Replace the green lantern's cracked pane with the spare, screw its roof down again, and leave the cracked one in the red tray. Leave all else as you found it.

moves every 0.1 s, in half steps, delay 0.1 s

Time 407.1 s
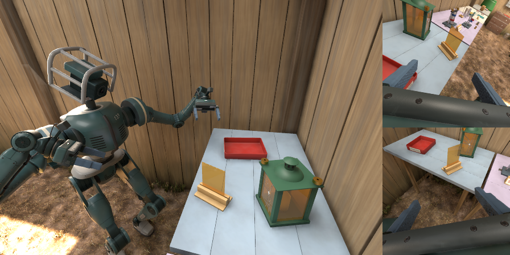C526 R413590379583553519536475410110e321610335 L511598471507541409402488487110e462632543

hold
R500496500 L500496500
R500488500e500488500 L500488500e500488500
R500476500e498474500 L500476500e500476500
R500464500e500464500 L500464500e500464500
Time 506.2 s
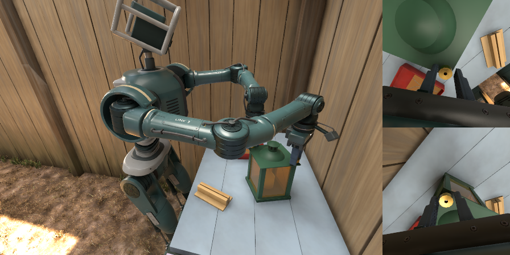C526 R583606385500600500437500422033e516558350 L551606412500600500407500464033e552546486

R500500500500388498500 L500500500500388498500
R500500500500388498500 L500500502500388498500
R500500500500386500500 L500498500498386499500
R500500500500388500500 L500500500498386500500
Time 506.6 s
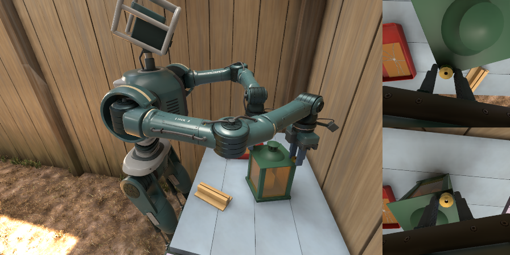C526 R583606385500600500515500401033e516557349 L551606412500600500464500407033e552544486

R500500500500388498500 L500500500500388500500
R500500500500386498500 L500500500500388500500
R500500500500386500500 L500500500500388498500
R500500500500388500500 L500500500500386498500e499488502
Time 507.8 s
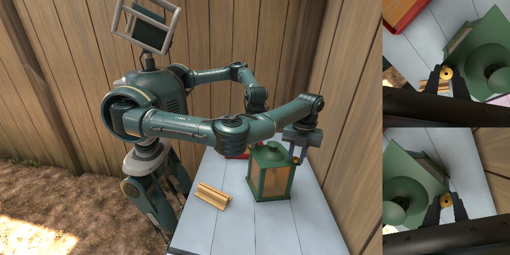C526 R583605385500600500582500442023e516555349 L552606412500600500542500409023e552543486

R498502500500612502500e501514504 L498500500502614501500
R498502500500612502500 L498500500502614501500
R498502500500612502500 L498500500502612501500
R498502500502614501500 L498500500504612501500
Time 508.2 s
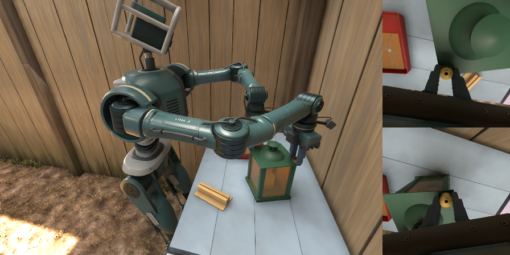C526 R583605385501600499513499401023e516557349 L552606412500600499461499408023e552544487

R498502500502614501500 L498500500504614501500
R498502500503614503500 L498500499502614500500
R498502500502614501500 L498500499502614500500
R498502500502612501500 L498500500502612500500
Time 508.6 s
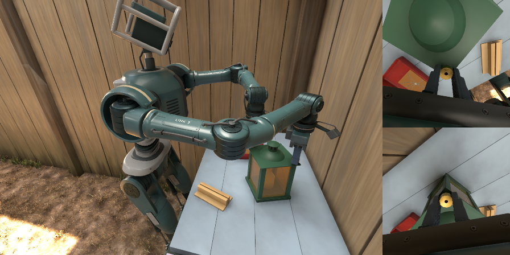C526 R583605385500600499435500424023e516558350 L552606412500600499406500467023e552546487

R498502500502612501500 L498500500502612500500
R498502500502612501500 L498500500502614500500e500494498
R498502500502612501500 L498500499502614500500
R500502500500614502500 L498500499504612499500
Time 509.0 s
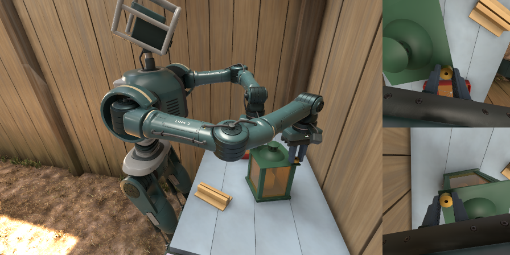C526 R583606385500600500401500487023e516559350 L552606412500600499408500538023e552546487

R500502500500614502500 L498500499502612500500
R500502500502598501510 L498500499502598501510
R500502500502520501500 L498500499502522501500
R500500500500436500500 L500500500500438500500
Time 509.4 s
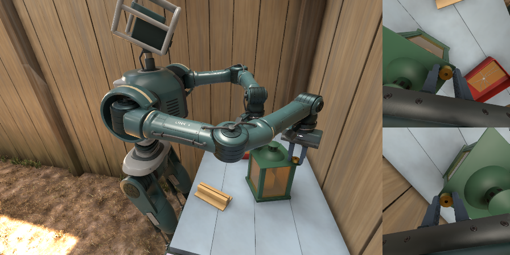C526 R583606385500600500423500563029e516560350 L551606412500600500465500594032e552546486

R500498502500396498500 L502500501498396499500
R500500502500388500500 L502500501498386499500
R500500500500386500500 L500500500500386500500
R500498500500386498500 L500500500500386500500
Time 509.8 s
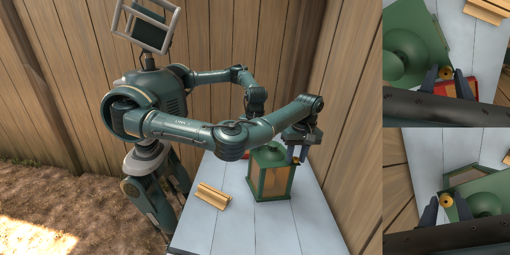C526 R583606385500600500400500494033e516559350 L551606412500600500411500545033e552546486

R500500500500388498500 L500500500500388498500e500490498
R500500500500388500500 L500500500500388498500
R500500500500388500500 L500500500498388499500
R500500500500386498500 L500502500498386499500
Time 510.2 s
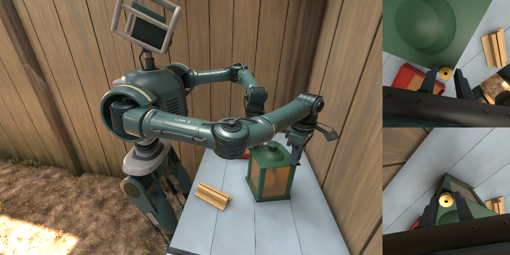C526 R583606385500600500437500422033e516558350 L551606412500600500407500464033e552545486

R500500500500386498500 L500500500500386500500
R500500500500388500500 L500500500500388500500
R500500500500388500500 L500500500500388498500e499490496
R500500500501388498500 L500500500500388498500
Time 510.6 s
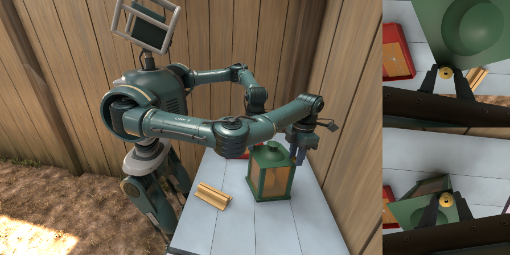C526 R583606385500600500515500401033e516556350 L551606412500600500464500407033e552545486

R500500500501388498500 L500498498498388499500
R500500498500388500500 L500500500498386499500
R500500500500388500500 L500500502500388500500
R500500500500386498500 L500500502500388500500
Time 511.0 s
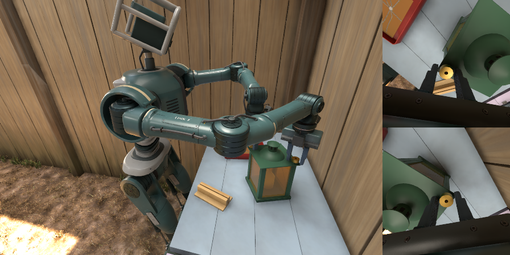C526 R583606385500600500577500436033e516556349 L551606411500600500535500406033e552543486

R500500500500386498500 L500500500500388498500e499490496
R500500500500404500467 L500500500498402499467
R500500500500480500500 L500500498498480500500
R500500500500562500500 L500500500500564502500
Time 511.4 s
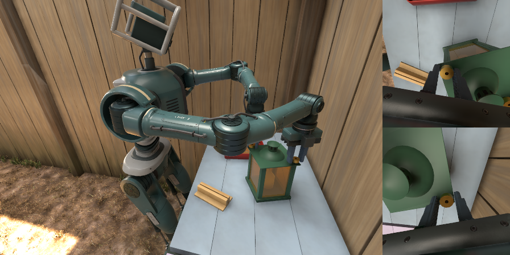C526 R583606385500600500599500510032e516555349 L551606412500600500591500459027e552542486

R498500500500604502500 L498500500502604501500
R498500500500614502500e500512502 L498500500502612501500
R498500500500614502500 L500500500502614501500
R498500500500614502500 L500500500502614501500
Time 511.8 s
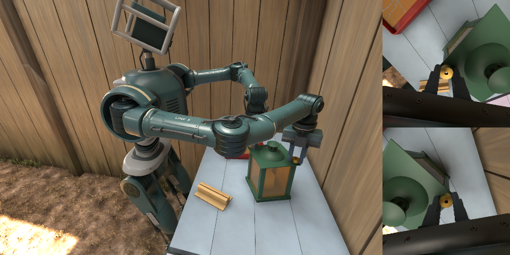C526 R583606385500600500582500442023e516556349 L551606412500600500542500409023e552543486

R498500500500612502500 L500500500502612501500
R498500500500612502500 L500500500502612501500
R498500500502614501500 L500500500502614501500e500500500
R498500500502612501500 L500500500502614501500
